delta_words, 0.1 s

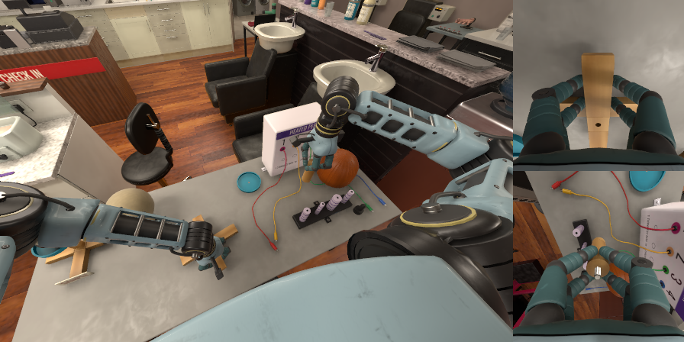R 175 417 336, 0 100 0, -21 0 98, 1, tips 19 -8 130, 19 9 129, -19 8 129, -19 -9 130. L -147 659 119, -1 100 0, -84 -1 -54, 30, tips 19 22 130, 19 -24 131, -19 -24 131, -19 23 131. Base. Camera 709, 0 80 60, 100 0 0

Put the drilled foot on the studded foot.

R right 0 tipaway 0 close 1t499505498i500489495m500489495r500511495 L down 6 away 1 tipaway 2 cw 1 tipright 1 close 15t500481493i500533485m500532486r500470486 B500500500
